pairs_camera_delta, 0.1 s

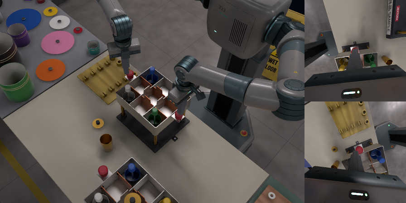R -116 -138 1372, 0 57 82, 97 -20 14, 0. L 116 38 1250, -1 57 82, -72 57 -40, 0. Base. Camera 2111, 1 -57 -82

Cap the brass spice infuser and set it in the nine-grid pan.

R: position x=-46 y=+22 z=-36 rotation rx=-0.3 ry=-0.1 rz=+0.1 | L: position x=+43 y=+13 z=-46 rotation rx=-0.1 ry=-0.1 rz=+0.1 | base forward=+0 left=+0 turn_left=+0.0
